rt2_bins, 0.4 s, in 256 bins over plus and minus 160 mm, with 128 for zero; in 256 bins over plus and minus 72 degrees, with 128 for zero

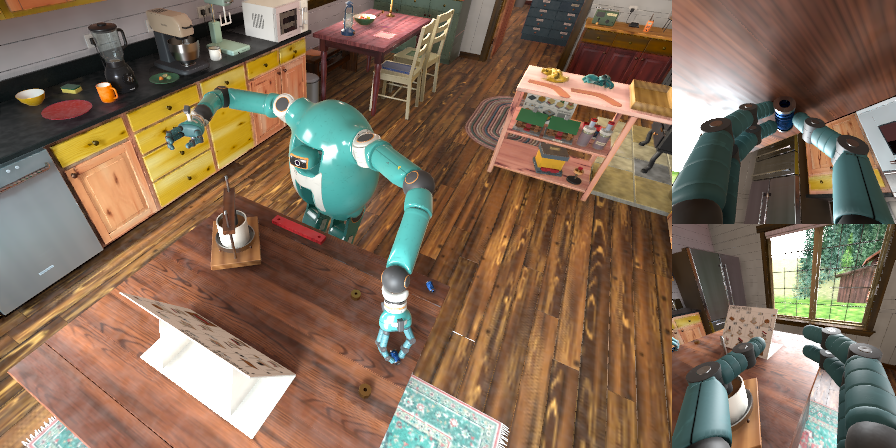R 537 -164 1246, 73 68 1, 68 -73 3, 40, tips 0 -29 146, 12 28 147, -12 28 147. L 442 745 937, 24 35 -90, -85 52 -2, 17, tips 0 18 146, 12 -17 147, -12 -14 147. Base. Camera 944 973 1898, -53 -51 -67, -71 70 3

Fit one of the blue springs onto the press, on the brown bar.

0 128 128 128 128 128 128 173 128 128 128 128 128 128 128 128 128 128 128 132 128 128 128 254 128 109 119 128 141 122 128 142 122 128 128 128
